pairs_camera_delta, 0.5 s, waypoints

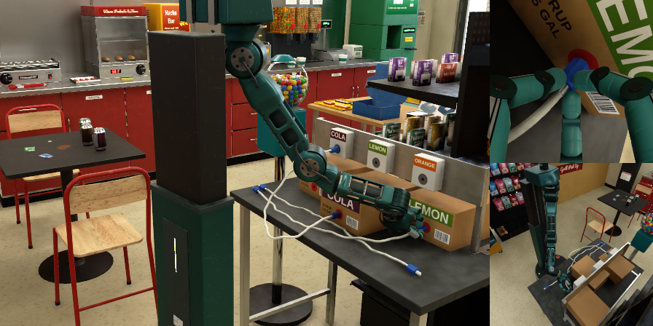R 544 205 1616, 72 36 59, 68 -22 -70, 10, tips 0 -14 151, 9 5 150, -13 8 151. Base. Camera 739, 0 -95 -31

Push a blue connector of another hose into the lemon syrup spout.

position x=+22 y=-5 z=+9 rotation rx=+0.1 ry=+0.4 rz=-0.9 grip=-10 thumb thumb_x=+0 thumb_y=+5 thumb_z=-2 index index_x=-1 index_y=-1 index_z=+0 middle middle_x=+4 middle_y=-3 middle_z=-1 | base forward=+0 left=+0 turn_left=+0.0
